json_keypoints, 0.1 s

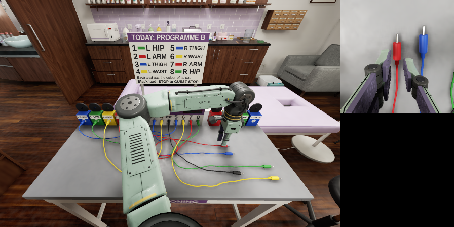R 618 -247 45, -1 -3 -100, -100 10 1, 18. Base. Head 0 39. Camera 242 0 511, 78 0 -63, 0 -100 0
{"arm": {"points": [618.8, -243.4, 165.0, 636.4, -248.9, 44.9, 598.6, -245.2, 45.2]}, "base": [0.0, 0.0, 0.000], "head": [-0.001, 0.680]}

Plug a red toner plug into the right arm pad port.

{"arm": {"points": [618.3, -242.9, 145.7, 636.4, -248.9, 25.7, 598.7, -245.0, 25.9]}, "base": [-0.1, 0.0, 0.000]}
